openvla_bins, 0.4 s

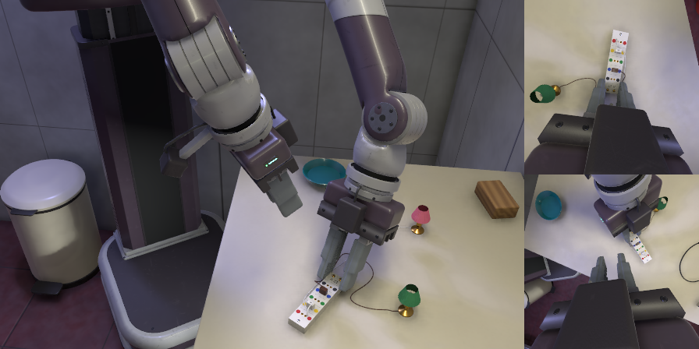R 27 28 648, 36 62 69, 45 53 -72, 22. L 102 136 698, -27 92 29, -78 -39 49, 24. Camera 551, 1 -79 -61

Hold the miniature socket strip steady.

128 128 128 128 128 128 59 128 128 128 129 128 128 108
